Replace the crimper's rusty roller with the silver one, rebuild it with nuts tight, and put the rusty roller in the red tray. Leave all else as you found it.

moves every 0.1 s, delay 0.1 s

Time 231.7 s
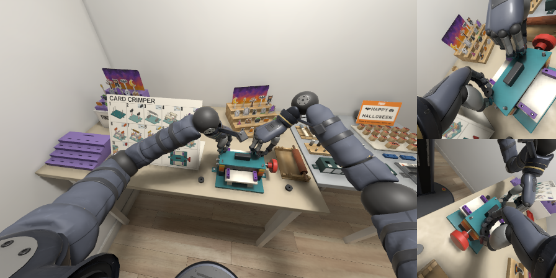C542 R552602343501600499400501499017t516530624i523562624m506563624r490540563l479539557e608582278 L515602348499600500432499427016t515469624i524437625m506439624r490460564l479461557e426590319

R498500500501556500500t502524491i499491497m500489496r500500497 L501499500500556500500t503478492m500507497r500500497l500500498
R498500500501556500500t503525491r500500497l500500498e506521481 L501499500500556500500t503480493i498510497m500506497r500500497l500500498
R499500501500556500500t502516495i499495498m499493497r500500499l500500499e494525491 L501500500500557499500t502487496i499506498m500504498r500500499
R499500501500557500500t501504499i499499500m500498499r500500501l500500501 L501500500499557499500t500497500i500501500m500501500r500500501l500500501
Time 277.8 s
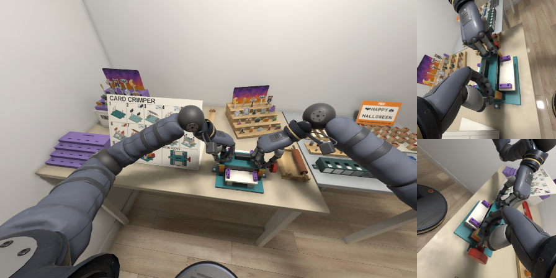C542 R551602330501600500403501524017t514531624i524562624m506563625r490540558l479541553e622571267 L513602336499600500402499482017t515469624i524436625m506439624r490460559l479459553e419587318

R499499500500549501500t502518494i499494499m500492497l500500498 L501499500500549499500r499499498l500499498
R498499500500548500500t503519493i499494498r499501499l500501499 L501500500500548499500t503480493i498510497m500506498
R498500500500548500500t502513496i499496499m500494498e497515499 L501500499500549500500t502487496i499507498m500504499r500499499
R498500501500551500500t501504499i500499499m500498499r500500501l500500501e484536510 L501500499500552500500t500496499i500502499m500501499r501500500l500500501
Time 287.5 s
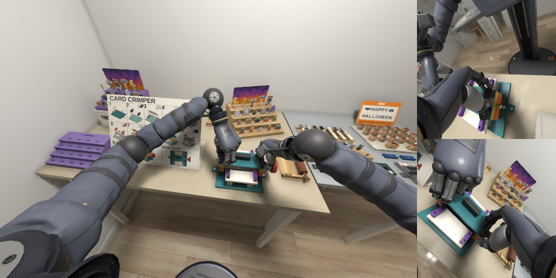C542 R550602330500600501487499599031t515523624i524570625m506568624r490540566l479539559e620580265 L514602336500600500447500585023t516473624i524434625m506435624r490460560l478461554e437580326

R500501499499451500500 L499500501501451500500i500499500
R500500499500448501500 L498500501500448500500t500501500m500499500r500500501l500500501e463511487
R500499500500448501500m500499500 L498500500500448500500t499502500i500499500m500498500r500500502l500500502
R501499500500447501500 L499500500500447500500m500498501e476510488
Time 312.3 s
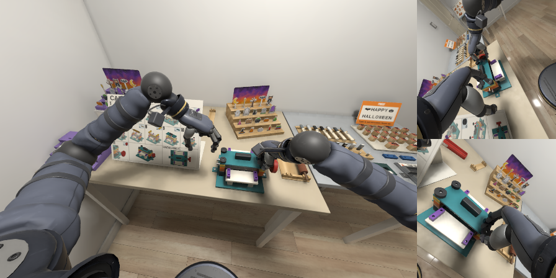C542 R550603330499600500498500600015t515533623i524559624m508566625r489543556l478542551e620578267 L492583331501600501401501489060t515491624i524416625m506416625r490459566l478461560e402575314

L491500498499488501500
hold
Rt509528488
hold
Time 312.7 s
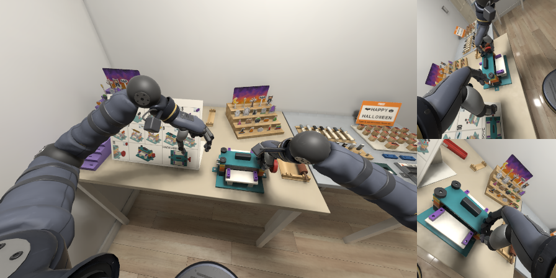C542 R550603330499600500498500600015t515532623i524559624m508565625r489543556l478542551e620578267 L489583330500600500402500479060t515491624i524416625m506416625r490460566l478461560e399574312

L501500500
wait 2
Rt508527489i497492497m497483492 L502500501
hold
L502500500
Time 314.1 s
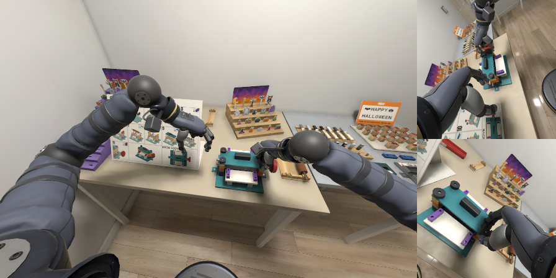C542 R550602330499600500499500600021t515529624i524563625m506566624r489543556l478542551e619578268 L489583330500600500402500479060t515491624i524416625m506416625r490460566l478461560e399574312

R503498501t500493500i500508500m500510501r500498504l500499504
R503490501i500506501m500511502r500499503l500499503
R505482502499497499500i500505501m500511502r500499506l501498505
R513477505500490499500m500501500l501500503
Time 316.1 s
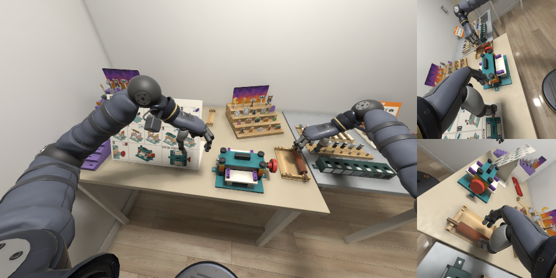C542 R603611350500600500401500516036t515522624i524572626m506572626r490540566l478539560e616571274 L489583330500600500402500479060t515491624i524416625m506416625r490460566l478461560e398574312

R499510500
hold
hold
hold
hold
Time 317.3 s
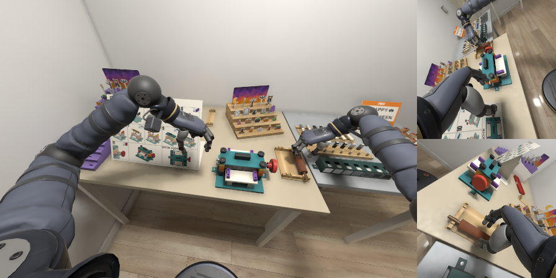C542 R603613350500600500401500516036t515522624i524572626m506572626r490540566l478539560e616572274 L489583330500600500402500479060t515491624i524416625m506416625r490460566l478461560e399574312

R500512499500501501500
R500515499
R500515500
R499514500
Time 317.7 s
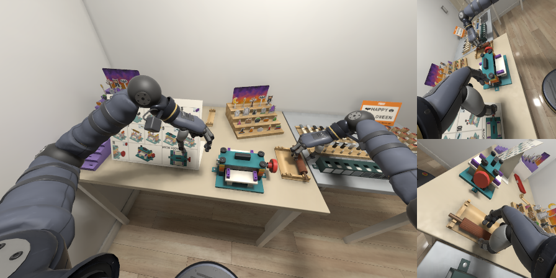C542 R603619350499600500401500517036t515522624i524572626m506572626r490540566l478539560e615575273 L489583330500600500402500479060t515491624i524416625m506416625r490460566l478461560e398574312

R500512500t500503501i500495500m500495500
R500508500t500504501i500494500m500494500
Rt500504501i500494500m500494500
Rt500506500i500494500m500494500
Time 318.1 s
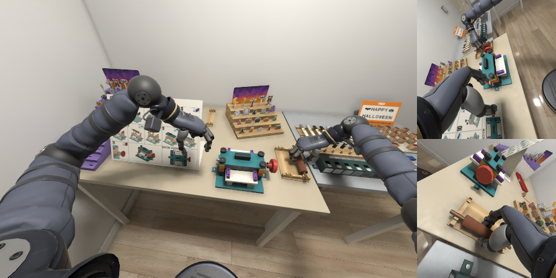C542 R602623350500600500401500517027t515525625i524567626m506567626r490540566l478539560e615576273 L489583330500600500402500479060t515491624i524416625m506416625r490460566l478461560e399574312

Rt500506500i500494500m500494500
Rt500507498i499496499m500496498l501500499
Rt501519494i498492497m500492496r500501498l501501498
Rt503530489i498487495m499487493r500500497l501500497
R500498499t503532487i498485494m499485493r500500497l501500497
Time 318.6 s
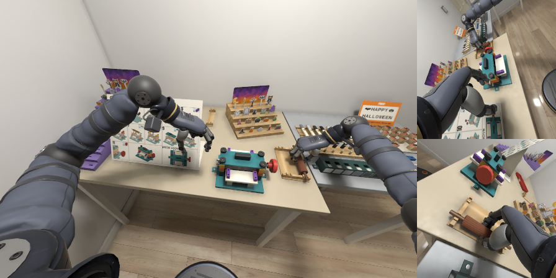C542 R602623350500600500401500517022t515528625i524565626m506565626r490540565l479539559e615576273 L489583330500600500402500479060t515491624i524416625m506416625r490460566l478461560e399574312

R500494499t503532488i498483494m499484493r500500497l501500497
R500487500r500500497
R500477500r500500497l500500498
R499469500501502500500r500500497l500500498e507486497
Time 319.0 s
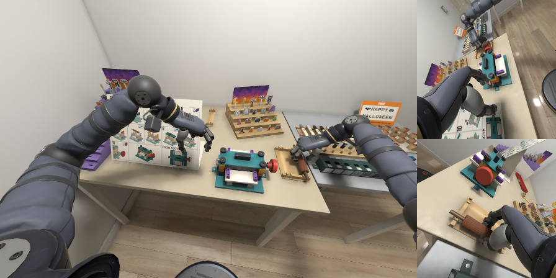C542 R603619350500600500401500517021t515528625i524564625m506564625r490540561l479539555e615574273 L489583330500600500402500479060t515491624i524416625m506416625r490460566l478461560e398574312

R499469499500515499500
R500474498500529500500r500501497l500501498
R501479496500538500500
R501480496500542500500
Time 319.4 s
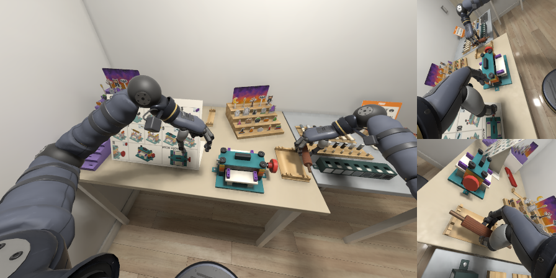C542 R603607350500600500411500545021t515528625i524564625m506564625r490540558l479540553e624572263 L489583330500600500402500479060t515491624i524416625m506416625r490460566l478461560e399574312

R500479497500544501500t504532487r500501499l500501499
R499479497500544501500e516488473
R498479497500544500500
R499479497500544500500r500501499l500501499
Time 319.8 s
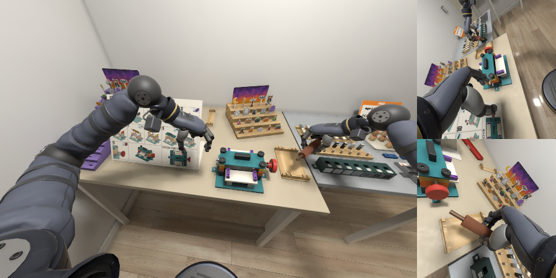C542 R603599348501600500457501590021t515528624i525564625m506564625r490541557l478541552e631568252 L489583330500600500402500479060t515491624i524416625m506416625r490460566l478461560e399574312

R499479497500544501500
R500479498500544501500
R500480498500543500500
R499481498500541500500
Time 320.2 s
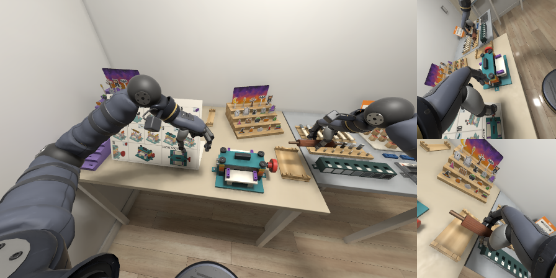C542 R603590347500600500522500598021t515528624i525564625m506565625r490542556l478542551e630564254 L489582330500600500402500479060t515491624i524416625m506416625r490460566l478461560e399574312

R499485498500533500500
R500490498500523500500
R500494499499512500500
hold
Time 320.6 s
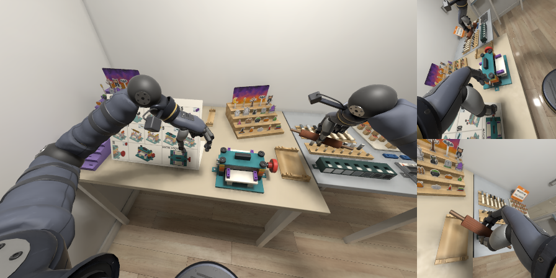C542 R603585347500600501561499579021t515528624i525564625m506564625r490542556l478542551e627562260 L489582330500600500402500479060t515491624i524416625m506416625r490460566l478461560e399574312

hold
hold
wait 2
Rt505531488r499501500 B501500502
B504500509
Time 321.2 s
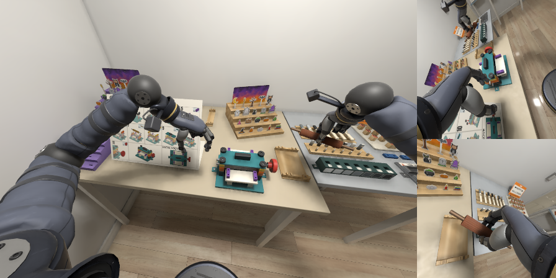C542 R603585347500600500562500579021t515528624i525564625m506564625r490542556l478542551e627562261 L489582330500600500402500479060t515491624i524416625m506416625r490460566l478461560e399574312

R500499500 B508500520
B512500533
R498500502 L498501501 B516501543
B520501552
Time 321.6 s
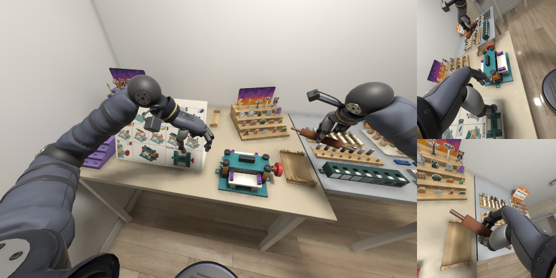C542 R603585347500600500562500579021t516528625i525564625m506564625r490543556l478542551e626562264 L489582330500600500402499479060t515491624i524416625m506416625r490460566l478461560e397574311

R498499501 B523501559
B526502566
L499500500 B528502574
R498498501 B530503578
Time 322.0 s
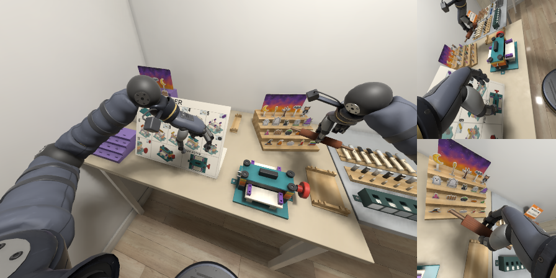C542 R603585347500600500562500579021t516528625i525564625m506564625r490543556l478542551e625562266 L489582330500600500402500479060t515491624i524416625m506416625r490460566l478461560e396574311

B531503580
B532503580
B532503580
B531503579
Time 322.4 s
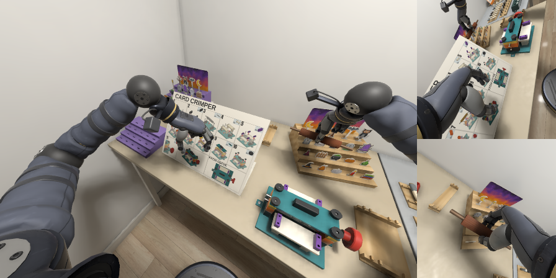C542 R603585347500600500562500579021t516528625i525564625m506564625r490543556l478542551e626562267 L488583330500600500402500479060t515491624i524416625m506416625r490460566l478461560e396574310

B530503576
B529503571
B527503565
B524502557
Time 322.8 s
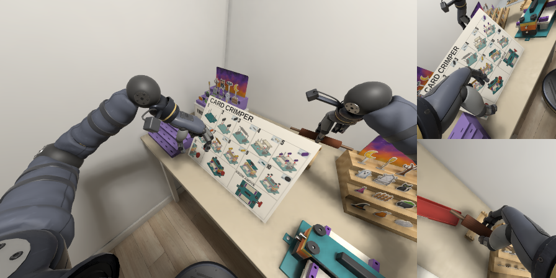C542 R603585347500600500562500579021t516528625i525564625m506564625r490543556l478542551e626562266 L488583330500600499402500479060t515491624i524416625m506416625r490460566l478461560e396574310

L500499499 B521502549
R501498498 B517502542
R501498498 B514501533
L500499498 B510501523
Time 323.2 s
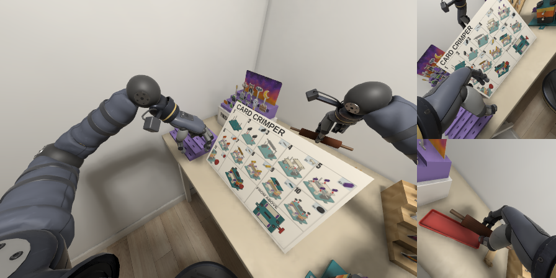C542 R603585347500600500562500579021t516528625i525564625m506564625r490543556l478542551e626562263 L488583330500600499402500479060t515491624i524416625m506416625r490460566l478461560e397574311

B505501513
R501499497 L502499499
L501499498
hold
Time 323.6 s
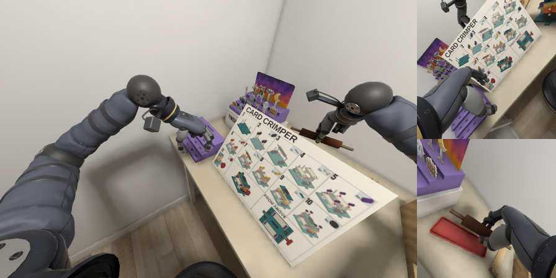C542 R603585347500600500562500579021t516528625i525564625m506564625r490543556l478542551e627562261 L489582330500600500402500479060t515491624i524416625m506416625r490460566l478461560e399574312

hold
hold
hold
hold
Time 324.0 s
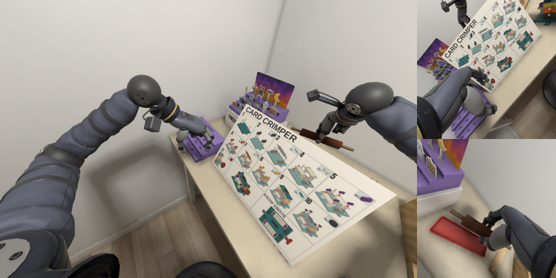C542 R603585347500600500562500579021t516528625i525564625m506564625r490543556l478542551e627562260 L489583330500600500402500479060t515491624i524416625m506416625r490460566l478461560e399574312

R499502501504499504500
R498509503507498508500
R499526501
R499541500502499502500
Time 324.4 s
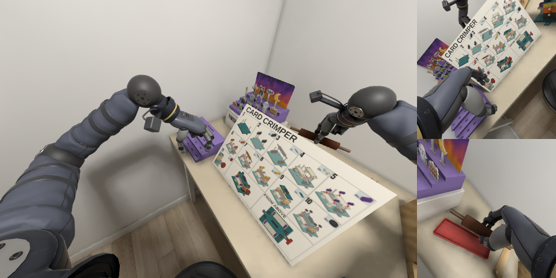C542 R602588348493600506560500580021t516528625i525564625m506564625r490543556l478542551e629566257 L489582330500600500402500479060t515491624i524416625m506416625r490460566l478461560e399574312

R499548500t503531487
R500546500500500500500
R500535499
R500524499e500507496
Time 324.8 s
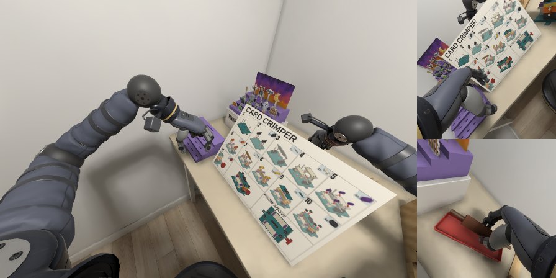C542 R602609348492600506560500580021t516528624i525564625m506564625r490543556l478542551e628574253 L489582330500600500402500479060t515491624i524416625m506416625r490460566l478461560e398574312

R500512499e500501499
hold
hold
hold
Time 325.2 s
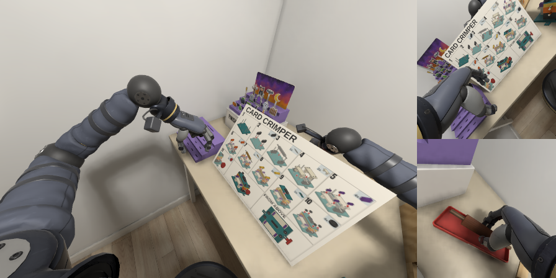C542 R602613348492600506560500580021t516528624i525564625m506564625r490543556l478542551e629575253 L489583330500600500402500479060t515491624i524416625m506416625r490460566l478461560e399574312

hold
hold
R500506500
R500515500
R500519500
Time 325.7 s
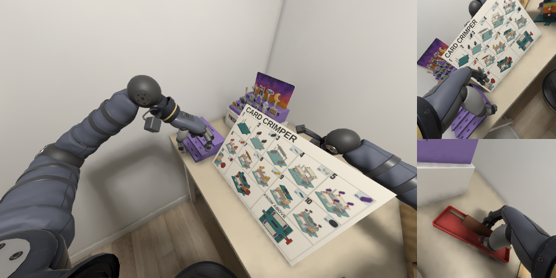C542 R602617348492600506560500580021t516528624i525564625m506564625r490543556l478542551e628576253 L489583330500600500402500479060t515491624i524416625m506416625r490460566l478461560e399574312

R500518501501499501500
R500513500
R500508499
hold
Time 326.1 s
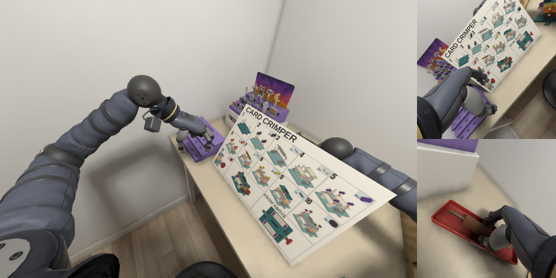C542 R602623348491599507559500581021t516528624i525564625m506564625r490543556l478542551e628578251 L489583330500600500402500479060t515491624i524416625m506416625r490460566l478461560e398574312

R499501500t502524492i497487496m500488495
Rt500508498i499495499m500496499
Rt500499500i500501500m500501500
Rt500498500i501502500m500502500
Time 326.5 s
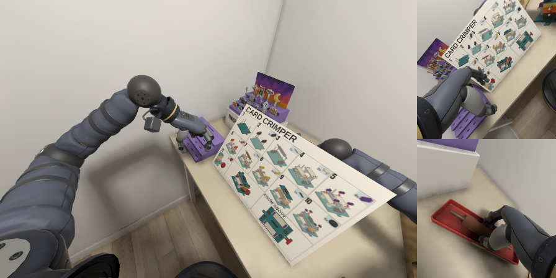C542 R602623348492599507559499581024t515526625i524565626m506565626r490543556l478542551e628579252 L489583330500600500402500479060t515491624i524416625m506416625r490460566l478461560e399574312

R500500500t500498500i500503500m500503500
Rt500498500i500503500m500504500
hold
Rt500497500m500504500
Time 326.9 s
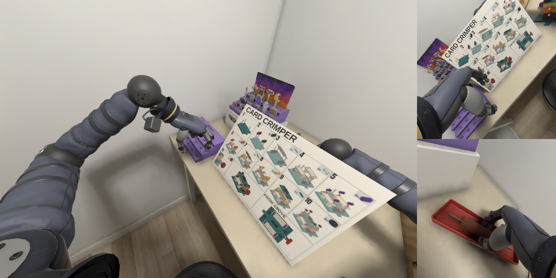C542 R602623348492599507559499581028t515525624i524568626m506567625r490543556l478542551e628579252 L489583330500600500402500479060t515491624i524416625m506416625r490460566l478461560e399574312

hold
R500500500m499504501
R500499500t501496500m499504501
Rm499504501
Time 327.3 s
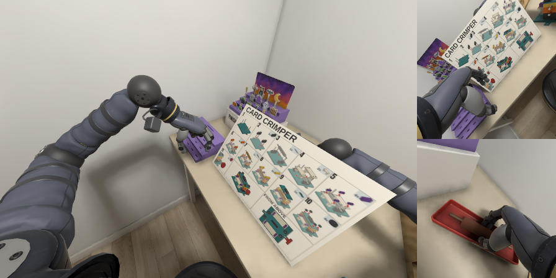C542 R602623348492599507559499581029t516525624i524569626m506568625r490543556l478542551e628578252 L489583330500600500402500479060t515491624i524416625m506416625r490460566l478461560e399574312

Rm500504501
hold
Rt500496500
Rm500504501
Rt499498501i499499500m501502501r501497510l501497509
Rt500508499i499495499m500496499r501498509l501497508
R500501499t501519495i498490497m500491497r500499504l501499503
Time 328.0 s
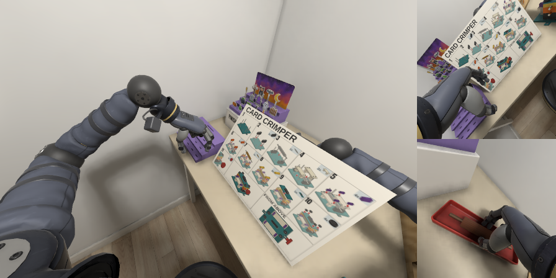C542 R602623348492599507559499581028t516525624i524567625m506569625r490540563l479539557e628578252 L489583330500600500402500479060t515491624i524416625m506416625r490460566l478461560e399574312

Rt502523493i499489497m500488496r500500497l501501498
Rt499495501i500504500m500503501r500500502l500500502
Rt499494502i501505501m500504502r500500502l500499503
Rt499493502i500505501m500505501
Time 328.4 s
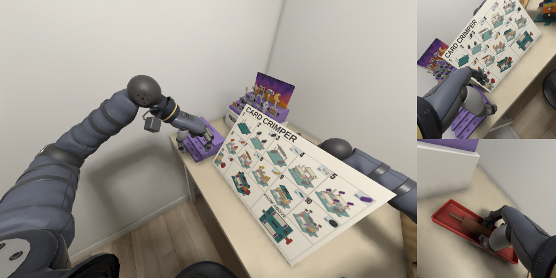C542 R602623348492599507559499581027t515526624i524568625m506568625r490540565l479539559e628578252 L489582330500600500402500479060t515491624i524416625m506416625r490460566l478461560e399574312

Rt499497501i500502500m500502500r500500502
R500496500i500499500
R500491500
R500486500
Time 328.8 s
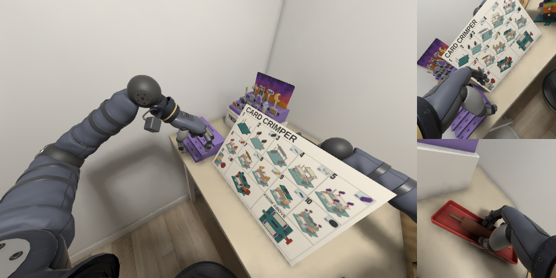C542 R602621348492599507559499581031t515524625i524569626m506570625r490540566l479539559e628578252 L489583330500600500402500479060t515491624i524416625m506416625r490460566l478461560e399574312

R500484500t500501500m500499500
R500481500
R500477500t500498499i500503500m500502500
R500468500t500490499i500511500m500510500e501486506
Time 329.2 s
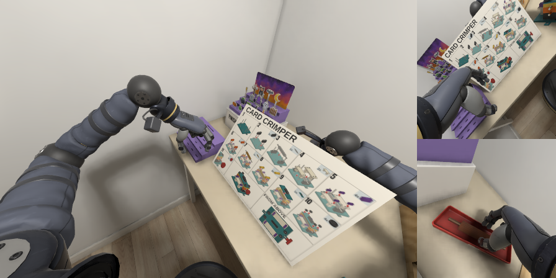C542 R602613348491599507559499581031t515524625i524569626m506569625r490540566l479539559e629575252 L489583330500600500402500479060t515491624i524416625m506416625r490460566l478461560e399574312

R501461499i500510500m500510500e502483505
R504457493e504482500
R508457485
R512460478
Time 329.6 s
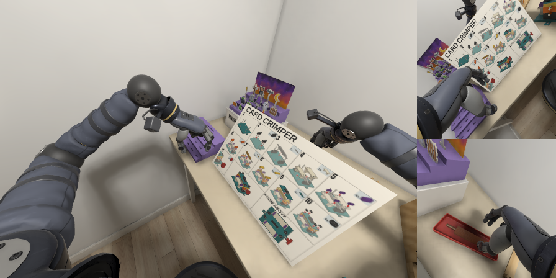C542 R604595345492599507559499580050t515515624i524579626m506579625r490540566l479539559e631567252 L489582330500600500402500479060t515491624i524416625m506416625r490460566l478461560e399574312

R515465475
R513474478
R509482484499500500500
R505490492
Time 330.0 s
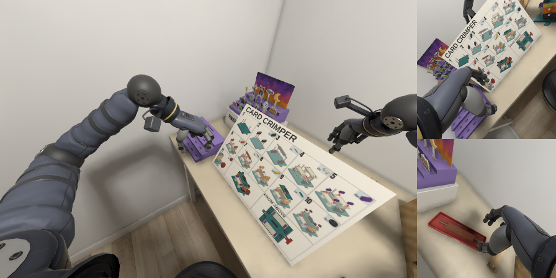C542 R609583336492599507559499580050t515514624i524579626m506579625r490540566l479539559e634563245 L489582330500600500402500479060t515491624i524416625m506416625r490460566l478461560e399574312

hold
hold
hold
hold
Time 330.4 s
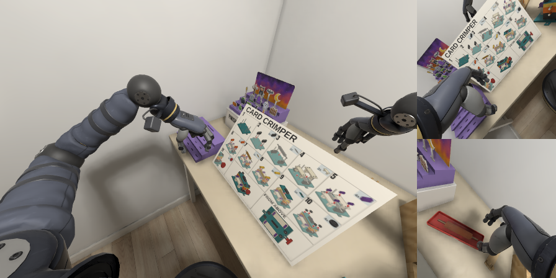C542 R610582335492599506559500580050t515514624i524579626m506579625r490540566l479539559e634562244 L489582330500600500402500479060t515491624i524416625m506416625r490460566l478461560e399574312

hold
hold
hold
hold
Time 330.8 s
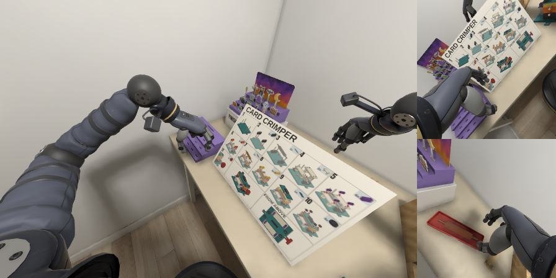C542 R610582335492599506559500580050t515514624i524579626m506579625r490540566l479539559e634562244 L489582330500600500402500479060t515491624i524416625m506416625r490460566l478461560e399574312

hold
hold
hold
hold
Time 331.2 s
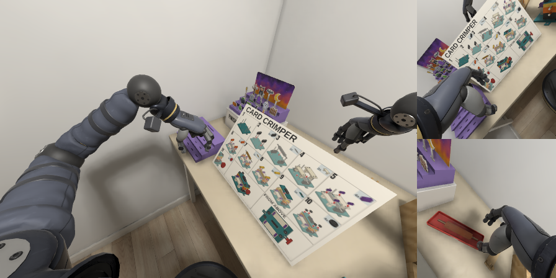C542 R610582335492599506559500580050t515514624i524579626m506579625r490540566l479539559e634562244 L489582330500600500402500479060t515491624i524416625m506416625r490460566l478461560e399574312

done
